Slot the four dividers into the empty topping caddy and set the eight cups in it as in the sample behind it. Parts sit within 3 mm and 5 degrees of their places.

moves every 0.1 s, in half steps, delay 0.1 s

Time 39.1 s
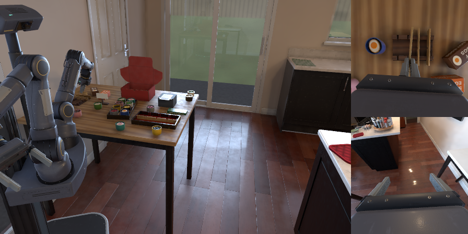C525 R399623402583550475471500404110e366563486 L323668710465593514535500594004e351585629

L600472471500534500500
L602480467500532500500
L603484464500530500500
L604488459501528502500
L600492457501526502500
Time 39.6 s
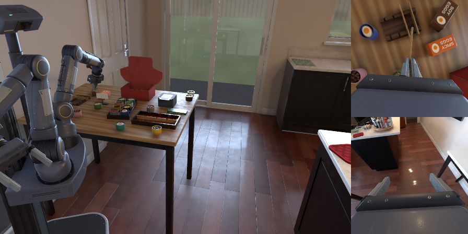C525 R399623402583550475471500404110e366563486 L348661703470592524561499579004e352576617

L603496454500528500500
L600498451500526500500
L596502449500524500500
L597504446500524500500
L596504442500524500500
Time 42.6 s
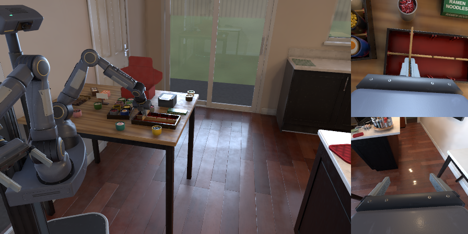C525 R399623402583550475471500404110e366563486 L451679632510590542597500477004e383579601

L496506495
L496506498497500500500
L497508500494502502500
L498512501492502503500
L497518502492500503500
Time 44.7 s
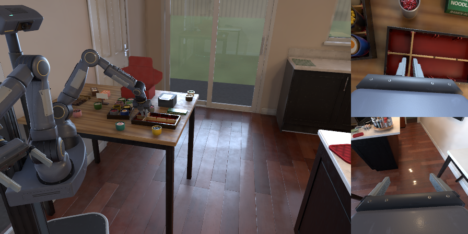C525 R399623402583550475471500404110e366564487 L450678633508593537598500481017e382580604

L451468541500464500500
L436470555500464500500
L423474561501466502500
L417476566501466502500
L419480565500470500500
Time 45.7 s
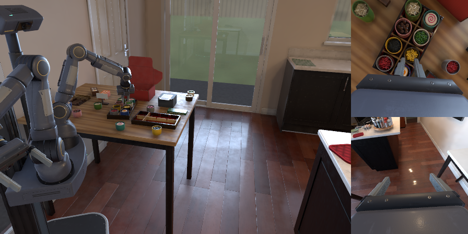C525 R399623402583550475471500404110e366564486 L412666663486593535593500537023e362573608

L412490562501478502500
L412490560500478500500
L414490558500478500500
L414490558500478500500
L413494557500478500500
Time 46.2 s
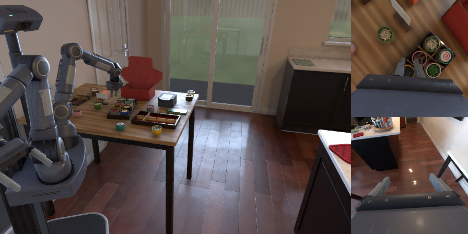C525 R399623402583550475471500404110e366564486 L388664680479593531583500556023e355573610

L411496558501478502500
L410496556501478502500
L410496556500478500500
L410498556500476500500
L409500555500476500500
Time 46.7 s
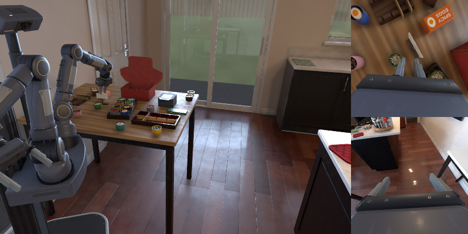C525 R399623402583550475471500404110e366564486 L363663695473593525569501572023e353575614

L409502552503476500500
L406504552503474500500
L411508551500474500500
L410512549500472500500e494540552
L408516548501470502500
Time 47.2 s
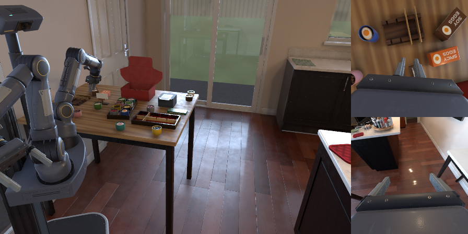C525 R399623402583550475471501404110e366564486 L341665708468593519552500585023e354582624

L412524545501468502500
L421534541500468500500
L435542530502476499500
L460546517503488500500
L482532506
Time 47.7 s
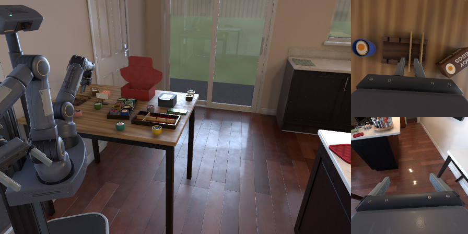C525 R399623402583550475471500404110e366563486 L318674720464593509526500597023e350597640

L494514499500500500500
hold
L502498499
hold
hold
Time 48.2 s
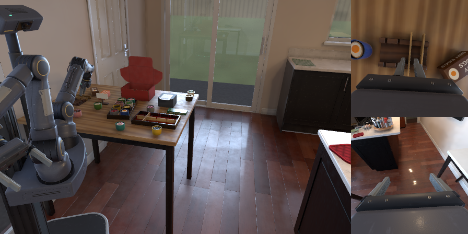C525 R399623402583550475471500404110e366563486 L316678721464593509525500597023e350599642

L502514499501500502500
L502528499
L502534499
L500528500500500500477
L500518497
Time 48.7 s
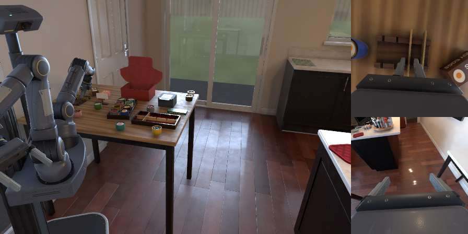C525 R399623402583550475471500404110e366563486 L317684721463592509525500597023e351601643

L500506497
hold
hold
hold
hold
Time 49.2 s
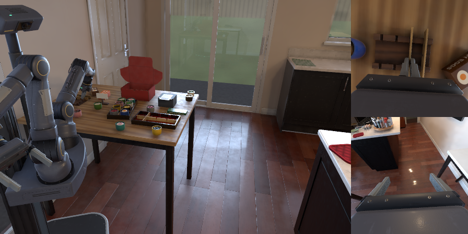C525 R399623402583550475471500404110e366563486 L317686721463592509525500597004e351603644

hold
L499478498
L502458496
L516450481
L533460463
L554468445
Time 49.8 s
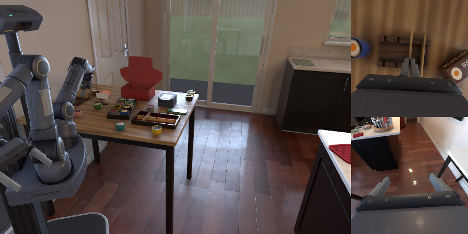C525 R399623402583550475471500404110e366563486 L317680720463592509525500597004e351599641

L569474432
L578480428
L583484427500500500500
L582488430
L583490431500504500500
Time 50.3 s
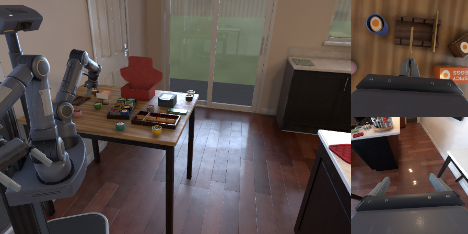C525 R399623402583550475471500404110e366563487 L337673703463592510526500597004e357584627

L586490432500514500500
L584492436500522500500e489470458
L584494438498530501500
L585496440498534501500
L586496442501536502500
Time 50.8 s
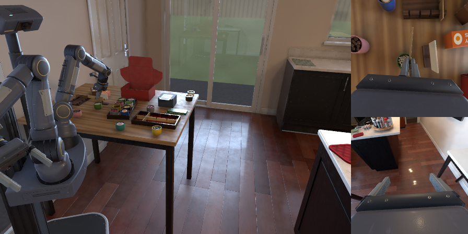C525 R399623402583550475471500404110e366564487 L360671685464592516541500591004e356575614

L587496443501536502500
L591496441500536500500
L591498441500534500500
L590498444500534500500
L589498445500534500500
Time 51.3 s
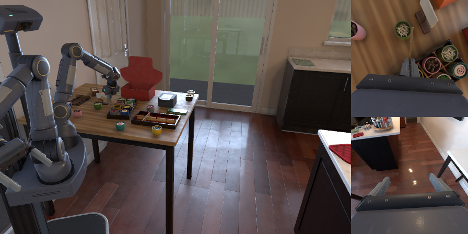C525 R399623402583550475471500404110e366564487 L385670670471592528568500573004e356572608

L591500445500534500500
L591500445501534502500
L591500448501534502500
L594502448500534500500
L590502451500534500500
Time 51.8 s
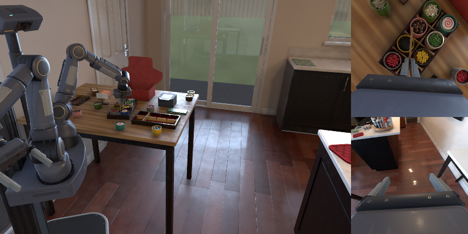C525 R399623402583550475471500404110e366564487 L407670657479591536586500550004e364572605

L590502451502536499500
L592502450502536499500
L590502454500536500500
L588504455500538500500
L584506458502536499500
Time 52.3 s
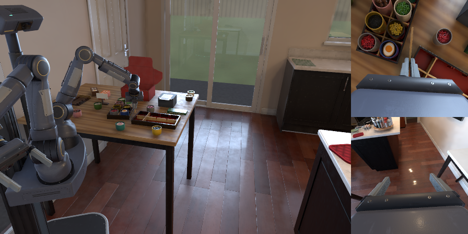C525 R399623402583550475471500404110e366564486 L435671643493591541599501516004e375576602

L580506461502536499500
L577506463502536499500e534520500
L580510464502532499500
L580514464502526499500
L569518469499516498500
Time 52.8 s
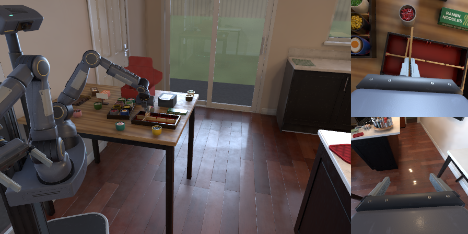C525 R399623402583550475471500404110e366563486 L457673633506590543599501484004e386581600

L546518478499506498500
L522512489
L505502496
hold
hold
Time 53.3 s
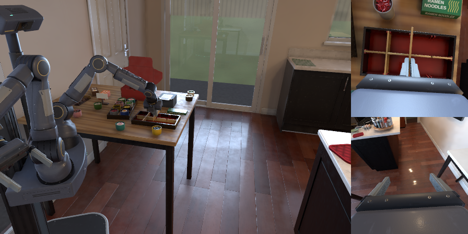C525 R399623402583550475471500404110e366563486 L469677628510590542597500477004e394586598

hold
hold
hold
L497498502
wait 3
L498504497
L498510497502502499500
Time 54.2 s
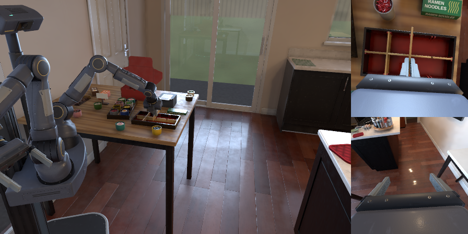C525 R399623402583550475471500404110e366563486 L468677628510590542597500477004e394586599

L498512497
L497512500
L498508497
L496506495
L498506497498500501500
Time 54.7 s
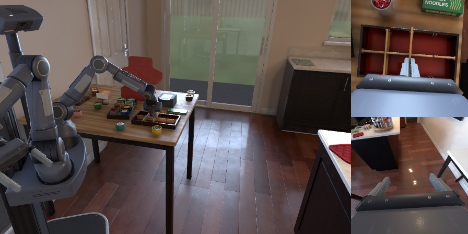C525 R399623402583550475471500404110e366563486 L468680627511590542597500476004e395587598

L499510498494500502500
L497516500492500503500
L497518500491500502500
L498518501
L498522501
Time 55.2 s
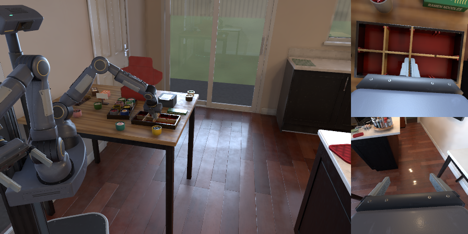C525 R399623402583550475471501404110e366563486 L468683627510592538597500476004e396588600

L498516501498500501500
hold
L497500500
hold
L497500500500500500513
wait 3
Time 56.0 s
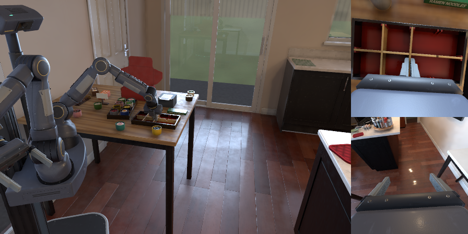C525 R399623402583550475471500404110e366563486 L468686627509592537597500476004e397590600

hold
hold
L498494501
L498474501
L496452501500496500506
L483450507500484500500
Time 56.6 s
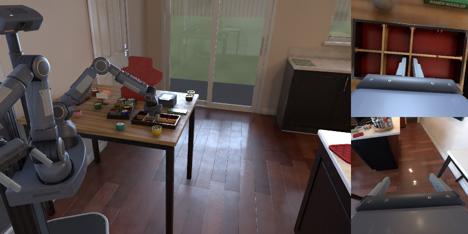C525 R399623402583550475471500404110e366564486 L468684628509592537597500476017e396589600

L467460519500470500500
L447470536500464500500
L427472549500462500500
L414476556500466500500
L409478559500470500500
